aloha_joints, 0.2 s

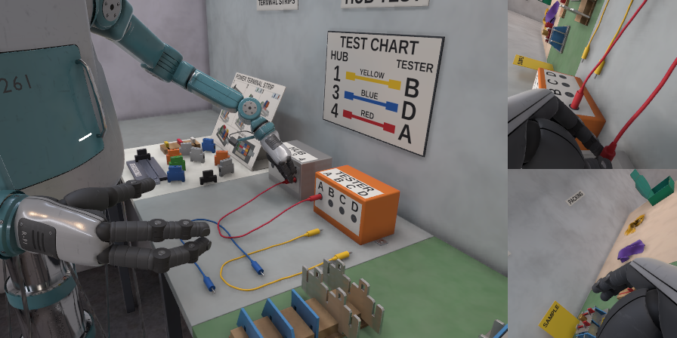R joints -19 15 -6 135 21 -31 83, 408 -141 323, 53 84 -10, 83 -54 -10, 96, tips 15 -12 123, 21 106 124, 4 106 125. L joints -15 61 -7 81 97 -25 -84, 379 527 71, 30 31 -90, -72 70 0, 0, tips 16 -36 124, 17 -56 125, 7 -45 63. Torso joints 491. Base. Camera 609 -445 512, -30 87 -38, 95 32 -2
[-0.254, 1.065, -0.127, 1.412, 1.692, -0.429, -1.459, 0.00, 0.016, -0.036, 0.124, 0.017, -0.056, 0.125, 0.007, -0.045, 0.063, -0.327, 0.259, -0.103, 2.360, 0.374, -0.542, 1.448, 1.00, 0.015, -0.012, 0.123, 0.021, 0.106, 0.124, 0.004, 0.106, 0.125, 0.491, 0.000, 0.000, 0.000]

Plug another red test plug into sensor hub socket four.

[-0.273, 1.078, -0.123, 1.430, 1.688, -0.421, -1.439, 0.00, 0.017, -0.043, 0.122, 0.018, -0.049, 0.123, 0.006, -0.045, 0.063, -0.329, 0.260, -0.102, 2.362, 0.375, -0.541, 1.448, 1.00, 0.015, -0.012, 0.123, 0.021, 0.106, 0.124, 0.004, 0.106, 0.125, 0.491, 0.000, 0.000, 0.000]
